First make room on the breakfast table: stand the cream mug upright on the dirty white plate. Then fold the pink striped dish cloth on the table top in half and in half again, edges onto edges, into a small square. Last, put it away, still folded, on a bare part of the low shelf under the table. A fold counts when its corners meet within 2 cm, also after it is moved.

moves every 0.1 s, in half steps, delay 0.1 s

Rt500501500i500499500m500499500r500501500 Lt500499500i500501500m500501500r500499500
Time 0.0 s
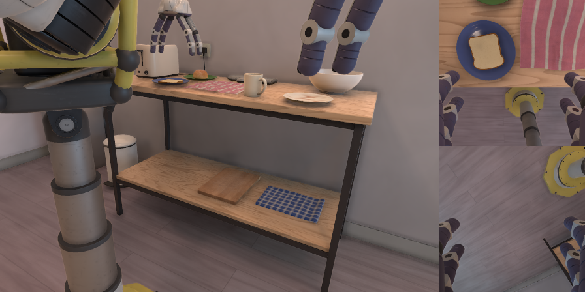C521 R545506314500600500451500587202t529383735i529616735m471616735r471384735e461448234 L443517607500600500587500450202t529617735i529383734m471383734r471617734e327416608

R505508513500496500500t500512500i500488500m500488500r500512500 L503500499500498500500t500488500i500512500m500512500r500488500
R511520532500490500500 L506500501500494500500i500512500m500512500r500488500
R520534554500484500500t500510500i500489500m500489500r500511500 L511500501500492500500t500489500i500511500m500511500r500489500
R526546573501478498500t500506499i500490499m500490499r500510499 L513502500500490500500t500494500i500511500m500511500r500489500
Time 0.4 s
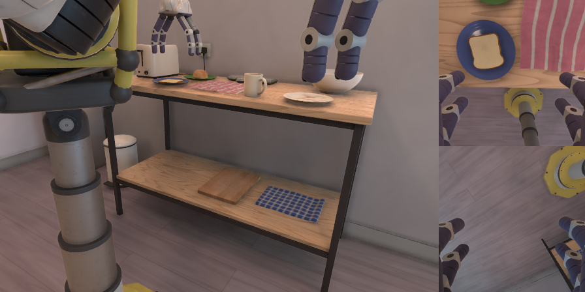C521 R547510320500600500446500584183t529395735i529604735m471604735r471396735e468450235 L444517607500600500589500453183t529605735i529396735m471396735r471604735e328414607

R530552584501474498500t500505500i500489500m500489500r500511500 L517502502500486500500t500495500i500511500m500511500r500489500
R531554587501472498500t500506500i500489500m500489500r500511500e617564515 L519500503500484500500t500495500i500511500m500511500r500489500
R530550579503476499500t500507500i500489500m500489500r500512500 L520500501499484497500t500493500i500511500m500511500r500489500
R524544570503480499500t500508500i500489500m500489500r500511500 L515502501499486497500t500492500i500511500m500511500r500489500
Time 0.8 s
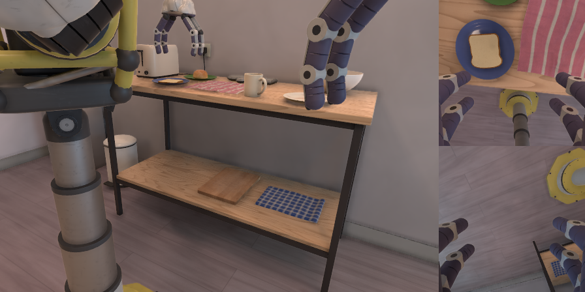C521 R553521337501600499431502572162t529403735i529591735m471591735r471410735e493462239 L448517607499600500593501464163t529597735i529409735m471409735r471591735e333411606

R519534561503482499500t500508500i500489500m500489500r500511500 L511500501499488497500t500492500i500511500m500511500r500489500
R518530554503484499500t500509500i500489500m500489500r500511500 L511500501499488497500t500492500i500511500m500511500r500489500
R515526546503488499500t500509500i500489500m500489500r500512500 L511500501501490498500t500492500i500512500m500512500r500488500
R512522539503488499500t500509500i500489500m500489500r500512500e576610540 L509500500501492498500t500491500i500512500m500512500r500488500
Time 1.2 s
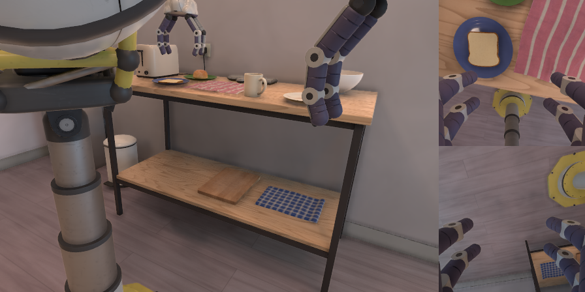C521 R557528349502600501423501564137t529414735i529577735m471577735r471423735e513483246 L451517607499600500596501472138t529586735i529423735m471423735r471577735e336409605

R510518538500488500500t500509500i500488500m500488500r500512500e569594545 L509500500500494500500t500491500i500512500m500512500r500488500e500498500
R510518538498488499500t500510500i500488500m500488500r500512500e560570545 L508502502498494499500t500490500i500512500m500512500r500488500e507498499
R512520548498486499500t500510500i500488500m500488500r500512500e563564553 L508502502498492499500t500490500i500512500m500512500r500488500e508494497
R512526562500482500500t500510500i500495500m500495500r500505500e567558562 L513500500501488498500t500490500i500512500m500512500r500488500e512490495
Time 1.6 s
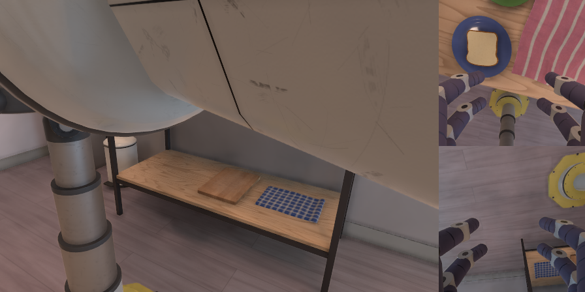C521 R559532357503600501417502556111t529427735i529563735m471563735r471438735e525499255 L453517607499600500597501477112t529574735i529437735m471437735r471563735e338407604

R514528571500480500500t500510500i500495500m500495500r500505500e567544564 L516500499501486498500t500490500i500512500m500512500r500488500
R512528584499476497500t500511500i500496500m500496500e568532569 L517502502500484500500t500489500i500512500m500512500r500488500
R510526598501474498500t500501500i500498500m500498500e570522579 L521502503498482499500t500488500i500512500m500512500r500488500
R506520606501476498500t500506499i500487498m500487498r500513498e569516585 L521502503499482497500t500488500i500512500m500512500r500488500e516502503
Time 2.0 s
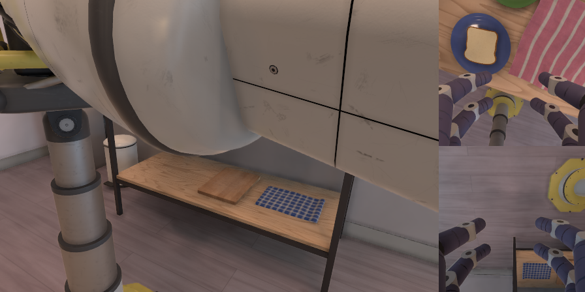C521 R561537374503600501409502542094t529438735i529558735m471558735r471442735e541507271 L456518607499600500599501489084t529561735i529451735m471451735r471549735e343404602

R502516610503478499500t500505500i500499500m500499500r500501500e568508589 L521500502499482497500t500488500i500506500m500506500r500494500e510518516
R495508609504478497500t500510499i500489498m500489498r500510498e560498586 L520502501499482497500t500487500i500505500m500505500r500495500e510518516
R493502610504480497500t500503501i500505501m500505501r500494501e553476578 L521502502499480497500t500487500e513504504
R489498608505480498500e549454573 L522500500501480498500t500497499i500508499m500508499r500492499e514504507
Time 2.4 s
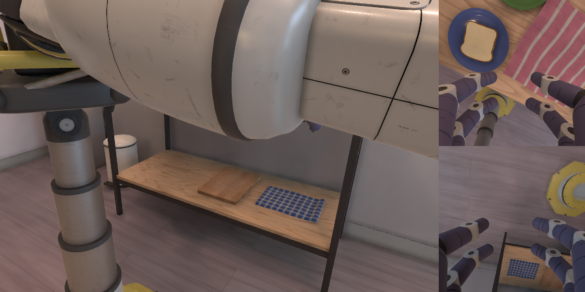C521 R561540398504600500404503527079t529445734i529550734m471550734r471450734e556507291 L461518608499600500600501504060t529544735i529459735m471459735r471541735e347405604

R485492607505480498500t500498500e542438568 L521500502501482498500t500498500i500501500m500501500r500499500e510518516
R483486607505480498500e536430567 L519502503499482497500t500498500i500499500m500499500r500501500e508516515
R481486607507480499500e532424567 L519504503499482497500e513506506
R483486607506480501500e526416569 L521504499499480497500e513506506
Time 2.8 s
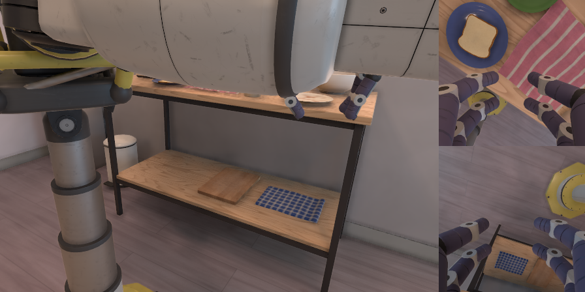C521 R558537421505600500401505512087t529443734i529556735m471556735r471443735e565492310 L465518608499600500598501518055t529541735i529460735m471460735r471540735e351407606

R483486607506482501500e523420571 L522504500499480497500e510518516
R482484609507482499500e520448581 L519504503499482497500e510518516
R481484607507480499500e519478588 L518506504499482497500e511506505
R482488605507480499500e516480590 L519504498499482497500e515496496
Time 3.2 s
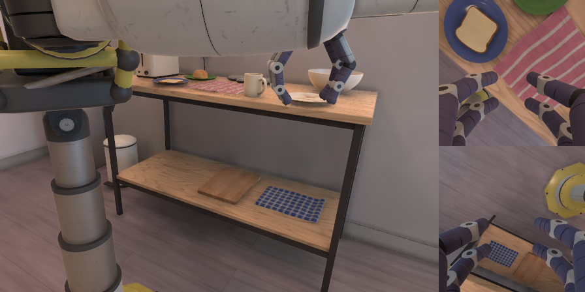C521 R554534446505600501400505496087t529443734i529556735m471556735r471443735e570480330 L470519608499600500594501533055t529540735i529460735m471460735r471540735e355409607

R483488607506480501500e509458587 L521504499501480498500e514502503
R480486608504482500500e506460588 L519506503501480498500e510518516
R481484607505482498500e502478590 L516510503499482497500e510520516
R483486607507480499500e501490594 L518510500499482497500e511508505
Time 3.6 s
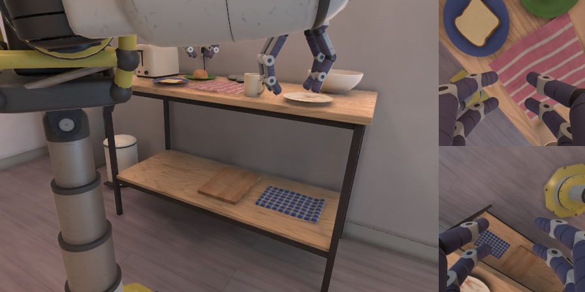C521 R550532466504600502401505483088t529443734i529556735m471556735r471443735e572472352 L474520609499600500589501545055t529540735i529460735m471460735r471540735e359410609

R484488606507480499500 L518508500499482497500
R481486607505480498500 L522510500501482498500e518506504
R480486608505482498500 L525516503500482500500e522520515
R482488609505482498500 L530522503498480499500e526520515
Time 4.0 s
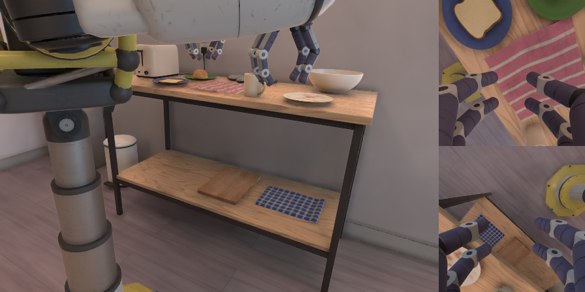C521 R546529489504600503405505469088t529443734i529556735m471556735r471443735e570469374 L478523609499600500582501557055t529540735i529460735m471460735r471540735e364412610

R484490606505482498500 L533526501499480497500e526522515
R483486607506480496500 L534528499501482498500e526528520
R483486607506480496500 L530532502501482498500e526526515
R481488611507482499500 L530538503499482497500e523526516
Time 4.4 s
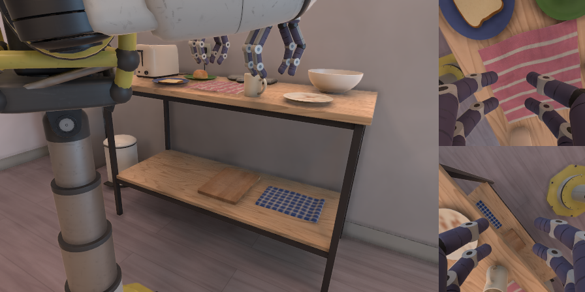C521 R543526511504600503411505456088t529443734i529556735m471556735r471443735e564467396 L485529609499600500573501568055t529540735i529460735m471460735r471540735e372416612

R482492609507482499500 L528538503499482497500e521534521
R483494607506482496500 L526538502499482497500e521530517
R482496609506482496500 L526540502500480496500e523518507
R482498609506484496500 L527540500500480496500e526510502
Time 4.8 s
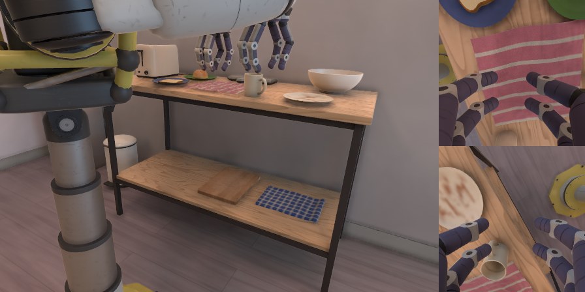C521 R538524534503600504418505444088t529443734i529556735m471556735r471443735e553465417 L491537609499600500562501578055t529540735i529460735m471460735r471540735e379421615

R485498608506484496500 L526534502501482498500e525506499
R483500607508484497500 L521530502501486498500e521512503
R484502606508484497500 L518526500499488497500e513518509
R487502590507488495500 L513522500499490497500e505522512
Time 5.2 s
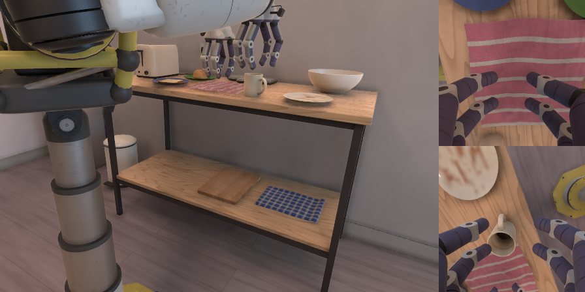C521 R535524557502600505425505434088t529443734i529556735m471556735r471443735e538464437 L496544609499600500553501585055t529540735i529460735m471460735r471540735e385424615

R491502564507492495500 L510516503502494496500e500522513
R496500536 L506508501501496498500e496516512
R501498516506498496500
hold
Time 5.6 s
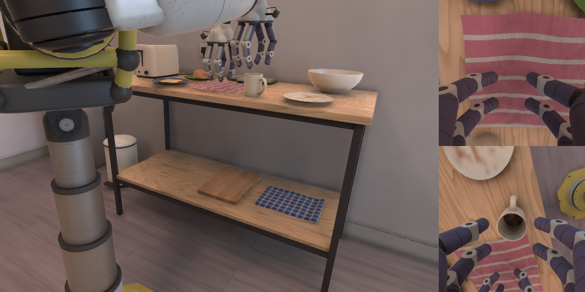C521 R533524566505600506429507430088t529443734i529556735m471556735r471443735e530464445 L498546610499600500549500587055t529540735i529460735m471460735r471540735e386427617

R503502499504500500500
hold
hold
R502512501
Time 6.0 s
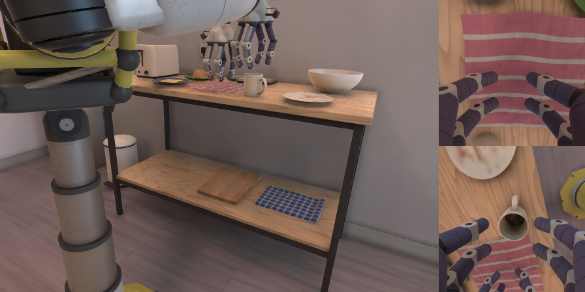C521 R533524566505600508428509431088t529443734i529556735m471556735r471443735e532464444 L498546610500600500550500587055t529540735i529460735m471460735r471540735e385427617

R502530501
R502550501
R502560501
R500564500
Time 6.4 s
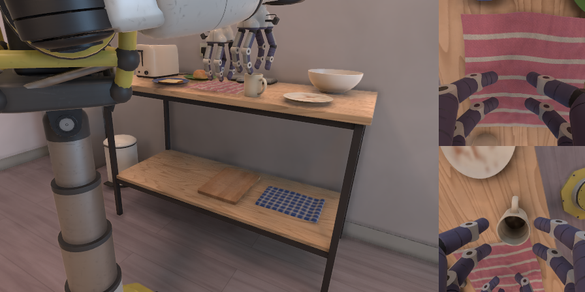C521 R534533566505600507428509431088t529443734i529556735m471556735r471443735e534469443 L497546610500600500550500587055t529540735i529460735m471460735r471540735e385427617

R501562498
R503554499
R503544499
R500528500
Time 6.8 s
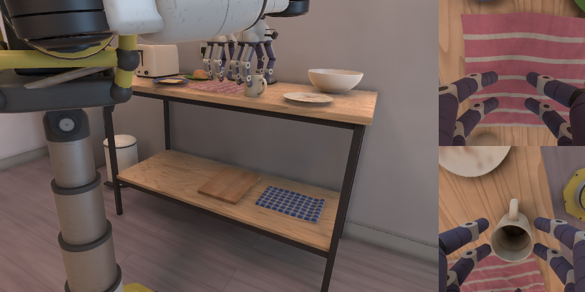C521 R534545566505600507428508431088t529443734i529556735m471556735r471443735e536475443 L497546610500600500550500587055t529540735i529460735m471460735r471540735e385427617

hold
hold
R500498500
hold
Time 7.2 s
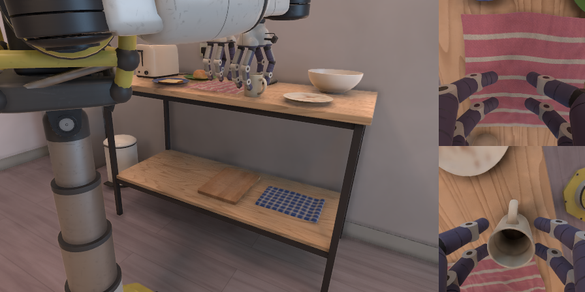C521 R534546566505600508428509431088t529443734i529556735m471556735r471443735e536476442 L497546610500600500550500587055t529540735i529460735m471460735r471540735e385427617

Rt500508501i500491500m500491500r500509500
Rt500512501i500488500m500488500r500512500
Rt500512500i500488500m500488500r500512500
Rt500513500i500487500m500487500r500512500
Rt500513500i500487500m500487500r500513500
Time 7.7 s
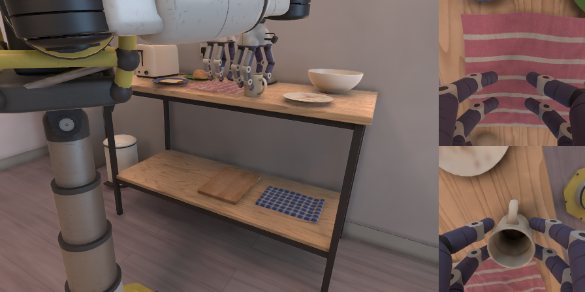C521 R534546566504600508428508431061t529457735i529544735m471543735r471456735e536476442 L497546610500600500550500587055t529540735i529460735m471460735r471540735e385427617

Rt500512500i500500499m500487500r500513500
Rt500505498i500491498m500492498r500507498
Rt500513494i500477492m500480492r500519493
Rt500521491i500464488m500467487r500529488
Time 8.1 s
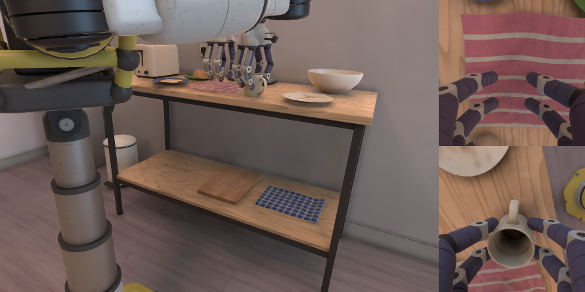C521 R534546566504600508428508431054t530461735i529541735m471539735r471462735e536476442 L497546610500600500550500587055t529540735i529460735m471460735r471540735e385427617

Rt500524491i500465487m500466487r500532488
Rt499523492i500466488m500468488r500531489
Rm500468489
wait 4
R500496500
